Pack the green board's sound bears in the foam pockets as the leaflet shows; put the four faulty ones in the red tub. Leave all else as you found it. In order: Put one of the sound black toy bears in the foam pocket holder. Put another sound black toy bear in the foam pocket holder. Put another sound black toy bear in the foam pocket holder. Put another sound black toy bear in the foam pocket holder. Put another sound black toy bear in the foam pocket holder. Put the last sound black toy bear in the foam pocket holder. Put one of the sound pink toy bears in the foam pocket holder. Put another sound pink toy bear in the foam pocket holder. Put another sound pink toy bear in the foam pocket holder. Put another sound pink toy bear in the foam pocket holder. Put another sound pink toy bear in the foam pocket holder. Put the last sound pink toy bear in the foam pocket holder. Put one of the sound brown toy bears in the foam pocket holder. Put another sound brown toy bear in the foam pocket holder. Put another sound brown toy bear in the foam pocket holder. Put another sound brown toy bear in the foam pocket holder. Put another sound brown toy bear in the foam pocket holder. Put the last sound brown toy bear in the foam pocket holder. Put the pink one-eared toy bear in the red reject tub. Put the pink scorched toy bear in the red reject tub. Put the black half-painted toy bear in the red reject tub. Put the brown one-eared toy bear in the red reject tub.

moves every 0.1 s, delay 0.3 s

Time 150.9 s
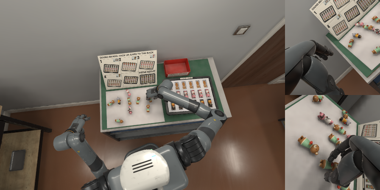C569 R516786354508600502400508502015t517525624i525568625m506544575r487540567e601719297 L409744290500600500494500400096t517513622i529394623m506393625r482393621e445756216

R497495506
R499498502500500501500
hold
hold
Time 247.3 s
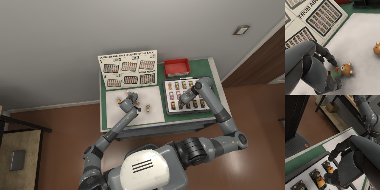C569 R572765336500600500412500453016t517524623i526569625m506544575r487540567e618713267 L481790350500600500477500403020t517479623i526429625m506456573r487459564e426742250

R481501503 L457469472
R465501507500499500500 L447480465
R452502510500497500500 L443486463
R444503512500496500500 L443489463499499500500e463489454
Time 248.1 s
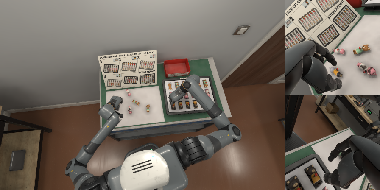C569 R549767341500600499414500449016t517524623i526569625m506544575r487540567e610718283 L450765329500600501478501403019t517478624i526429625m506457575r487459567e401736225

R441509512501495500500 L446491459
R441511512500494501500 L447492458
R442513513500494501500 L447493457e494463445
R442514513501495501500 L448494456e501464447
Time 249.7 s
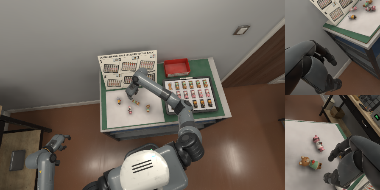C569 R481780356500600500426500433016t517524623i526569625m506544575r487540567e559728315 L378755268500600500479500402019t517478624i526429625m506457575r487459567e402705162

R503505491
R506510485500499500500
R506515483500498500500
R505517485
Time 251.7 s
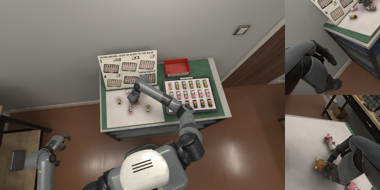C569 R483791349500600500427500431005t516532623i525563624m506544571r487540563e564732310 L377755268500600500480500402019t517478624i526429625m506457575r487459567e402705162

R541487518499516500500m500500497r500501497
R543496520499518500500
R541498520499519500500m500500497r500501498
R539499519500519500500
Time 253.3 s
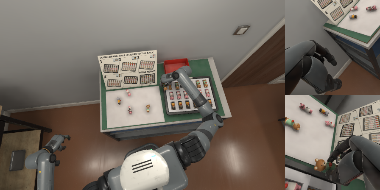C569 R546775378500600500401500516006t516532623i525563624m506545564r486542556e599724294 L377755268501600500480500402019t517478624i526429625m506457575r487459567e402705162

hold
hold
Rt503510498r500501500
R501501500
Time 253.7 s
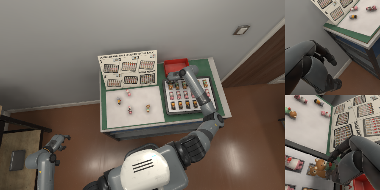C569 R553778381499600499402500520006t516532623i525563624m506545564r486542556e599724294 L377755268500600500480500402019t517478624i526429625m506457575r487459567e402705162

R502507500500504500500
R502513499500507500500
R501515498500507500500
R500513499500505500500t502507498i499493498
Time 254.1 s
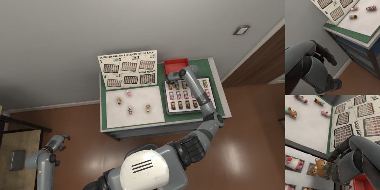C569 R554779381500600500402500521006t516532623i525563625m506545564r486543556e599725294 L377755268500600500480500402019t517478624i526429625m506457575r487459567e402705162

R500510500500503500500t501502499i500498499
R500506500t500499500i500501500
R500502500t500499500i500501500
Rt500498500i500502500
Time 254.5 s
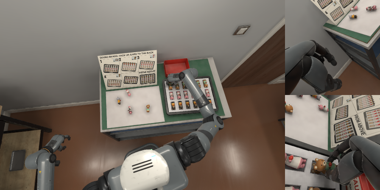C569 R554785381500600499404500529006t517532624i525563625m506545564r486543556e599727292 L377755268500600500480500402019t517478624i526429625m506457575r487459567e402705162

Rt500498500i500502500
Rt500493500i500505500m500500502r500499502
Rt500492500i500505500m500499505r500499505
Rm500500506r500499505
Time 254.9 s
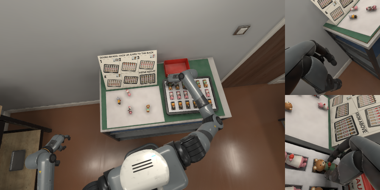C569 R554786381500600499405500530009t516529624i525565625m506545564r486543556e599727292 L377755268500600500480500402019t517478624i526429625m506457575r487459567e402705162

Rm500500506r500499505
R500498500i500501500m500500506r500499505
R500489500r500499504
R497480500t501502500i500498500m500500503r500499503
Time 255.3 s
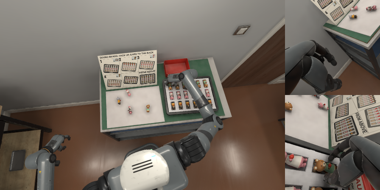C569 R554786381500600499405500530019t516522624i526571625m506544569r487542561e599727292 L377755268500600500480500402019t517478624i526429625m506457575r487459567e402705162

R479477499501499500500t501505500i500497500m500500501
R459481497501496500500t500502500i500499500
R443490497502492500500t500503500i500498500
R435499497504489500500t500499500i500501500
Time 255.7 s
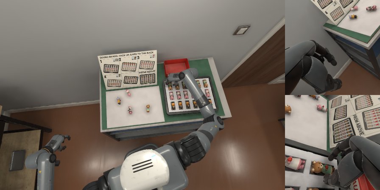C569 R553780381500600500405500530018t517522624i526570625m506544575r487540566e600726292 L377755268500600500480500402019t517478624i526429625m506457575r487459567e402705162

R432504497505487501500
R433505496505486501500i500501500
R434504496505486502500
R434504496505486502500
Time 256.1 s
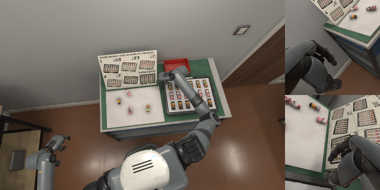C569 R528777380500600504401499517015t517525624i526569625m506544575r487540567e590729299 L377755268500600500480500402019t517478624i526429625m506457575r487459567e402705162

R434504496505486502500
R434504496505487502500
R439504497504489502500
R446503497503492502500
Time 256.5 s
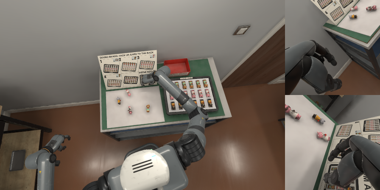C569 R499779379496599510400497496017t517524624i526570625m506544575r487540567e574731307 L377755268500600500480500402019t517478624i526429625m506457575r487459567e402705162

R461502498502496501500
R475501498
R488500499
hold
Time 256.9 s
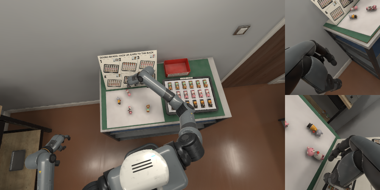C569 R474781378492599514402495481017t517524624i526570625m506544575r487540567e558731313 L377755268500600500480500402019t517478624i526429625m506457575r487459567e402705162

hold
hold
hold
hold
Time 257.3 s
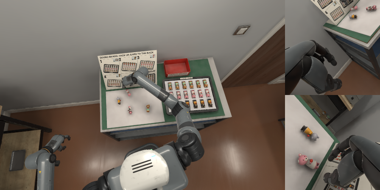C569 R469781377492599515402495481017t517524624i526570625m506544575r487540567e556731313 L377755268500600500480500402019t517478624i526429625m506457575r487459567e402705162

R499505492500499500500
R498510483
R498514481
R499515484
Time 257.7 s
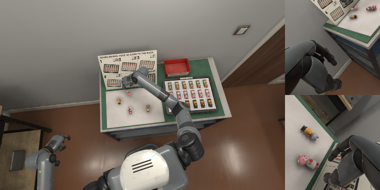C569 R469782376492599515402495480017t517524624i526570625m506544575r487540567e556731312 L377755268500600500480500402019t517478624i526429625m506457575r487459567e402705162

R499519490
R500520497t500503500i500498500
R500516501t500505500i500496500
R500511501i500496500
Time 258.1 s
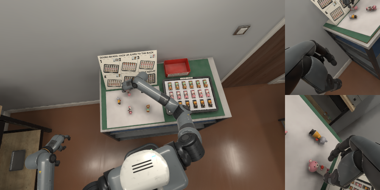C569 R469788370492599515402495480017t517524624i526570625m506544575r487540567e558735308 L377755268500600500480500402019t517478624i526429625m506457575r487459567e402705162

R500505500t500504500i500496500
Rt500504500i500496500
Rt500504500i500496500
Rt500500499i500499500
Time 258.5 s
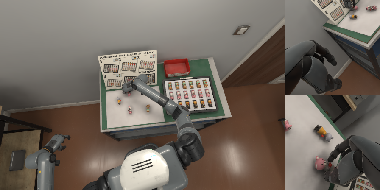C569 R469794370492599515402495480010t517529624i525565625m506544575r487540567e557736308 L377755268500600500480500402019t517478624i526429625m506457575r487459567e402705162

Rt501503499i500496499m500500499r500500499
Rt501508498i500492497m500500497r500500497
R500498500t501510498i499490497
R500489500m500500497r500500497
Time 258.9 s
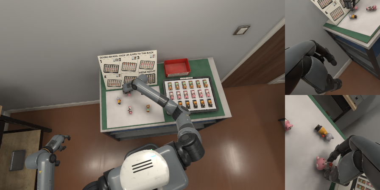C569 R469794370492599515402495480008t517530623i525564625m506544574r487540566e557736308 L377755268500600500480500402019t517478624i526429625m506457575r487459567e402705162

R502478500t501510497m500500497r500500497
R509463498500501500500m500500497r500500497
R519455498500503500500m500500497r500500497
R537464500500508500500i499490497m500500497r500500497
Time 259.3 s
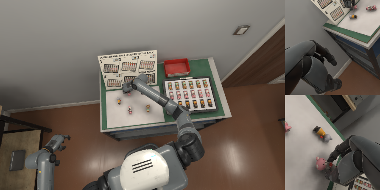C569 R469789370492599515402495480006t516531623i525562625m506544570r487540562e558735308 L377755268500600500480500402019t517478624i526429625m506457575r487459567e402705162

R552479504500513500500
R555490510499516500500t503509498m500500497r500501498
R550495515499517500500
R546497517499518500500
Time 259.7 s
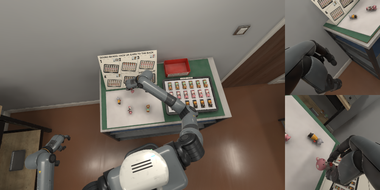C569 R483774370494598517401495491006t516531623i525563625m506544567r487540559e573734305 L377755268501600500480500402019t517478624i526429625m506457575r487459567e402705162

R544497518500519500500m500501498r500501499
R543497519500518500500
R543496519500518500500
R544497520500518499500
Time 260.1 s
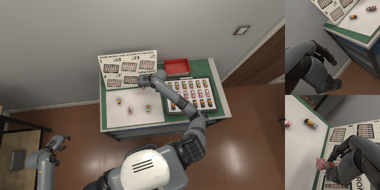C569 R504772377498599517402495518006t516531623i525562625m506545564r487542557e584733298 L377755268501600500480500402019t517478624i526429625m506457575r487459567e402705162

R544497520500518499500
R543497520500518500500
R543497520500519500500
R542498521500519500500
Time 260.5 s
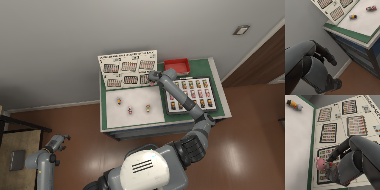C569 R523771385503599517410495543006t516531623i525562625m506545563r487542557e591732294 L377755268500600500480500402019t517478624i526429625m506457575r487459567e402705162

R543498521500518499500
R543497522500518499500
R543497522500518499500
R541498523501518500500
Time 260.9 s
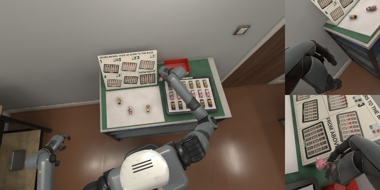C569 R541770394507599515425495566006t516531623i525562625m506545563r487542557e594731292 L377755268500600500480500402019t517478624i526429625m506457575r487459567e402705162

R542497524501518500500
R544498528500518499500
R546500532500517499500
R542504535500513500500
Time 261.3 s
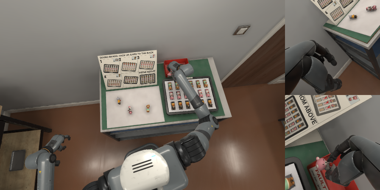C569 R560769404510599513446495584006t516531623i525562625m506545563r487542557e594730293 L377755268500600500480500402019t517478624i526429625m506457575r487459567e402705162

R536508536501508500500
R526510527501504499500
R517511514
R508506505
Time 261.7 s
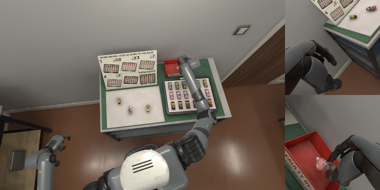C569 R578770418513599510463495593006t516531623i525562625m506545563r487542557e589726303 L377755268500600500480500402019t517478624i526429625m506457575r487459567e402705162

R502502501
hold
hold
hold
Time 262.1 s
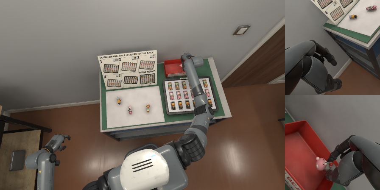C569 R583773422513599510464495593006t516531623i525562625m506545563r487542557e587724306 L377755268500600500480500402019t517478624i526429625m506457575r487459567e402705162

hold
R502506499
R504513498
R503522498500501500500
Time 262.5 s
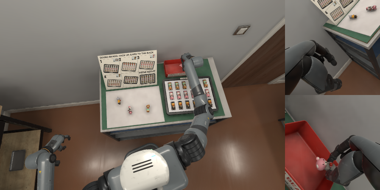C569 R583773422514599510464495593006t516531623i525562625m506545563r487542557e587724306 L377755268500600500480500402019t517478624i526429625m506457575r487459567e402705162

R502529499
R501531500500501500500
R500528500t503509498r500501500
R500521500
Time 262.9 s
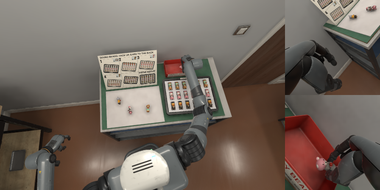C569 R584782421514599510465495594006t516531623i525562625m506545563r487542557e585726306 L377755268500600500480500402019t517478624i526429625m506457575r487459567e402705162

R500513500t502507498i499493497
R500507500t501503499i500498499
R500504499t499500500i500501500r500499500
R500502500t499499500i500501500
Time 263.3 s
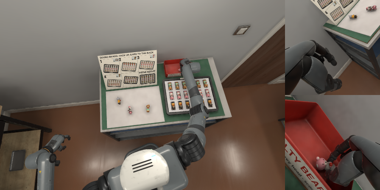C569 R584792422514599510466495594007t517531623i525562625m506545563r486543557e581727308 L377755268500600500480500402019t517478624i526429625m506457575r487459567e402705162

Rt499498500i500501500
Rt500497500i500502500
Rt500496500i500503500
Ri500503500m500499503r500499503
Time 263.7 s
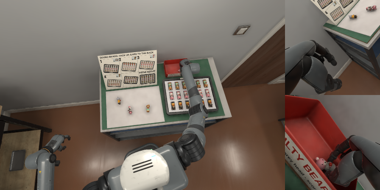C569 R584793421514599510466495594009t516529623i525564625m506545563r487542557e580727308 L377755268500600500480500402019t517478624i526429625m506457575r487459567e402705162

Rm500498507r500499505
R500498500t501498500i500502500m500498507r500498506
R500488500m500500507r500499506
R500475499m500501505
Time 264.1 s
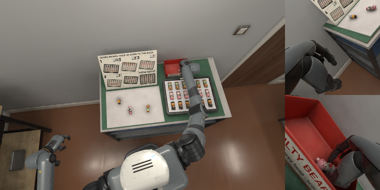C569 R584793421514599510466495594014t516525623i525567625m506544566r487541560e580727308 L377755268500600500480500402019t517478624i526429625m506457575r487459567e402705162

R498458498500499500500t500499500r500500503
R492448494500496500500m500500502
R475462480500492500500
R457485466499488500500
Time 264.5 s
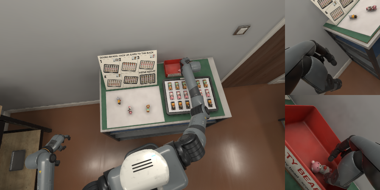C569 R583783421514599510465495594016t517524623i526569625m506544574r487540566e585726306 L377755268500600500480500402019t517478624i526429625m506457575r487459567e402705162

R447500459499485500500
R445503458499482501500
R445506458499480501500
R446506458499480501500
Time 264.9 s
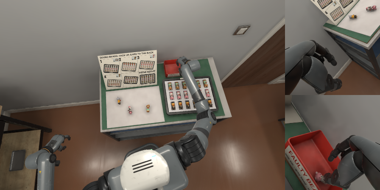C569 R568773410513598513451495587016t517524623i526569625m506544575r487540566e592729296 L377755268500600500480500402019t517478624i526429625m506457575r487459567e401705162

R446506458499480501500
R445505458499480501500
R445505458500480500500
R445505458500481500500
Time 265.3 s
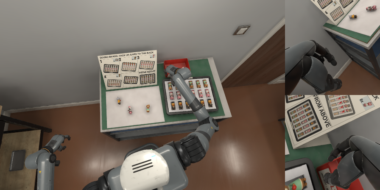C569 R545775392508598516428495570016t517524623i526569625m506544575r487540566e595733288 L377755268500600500480500402019t517478624i526429625m506457575r487459567e402705162

R446505459499481501500e492508496
R446505459499480501500
R446505459499480501500
R446505459500481500500
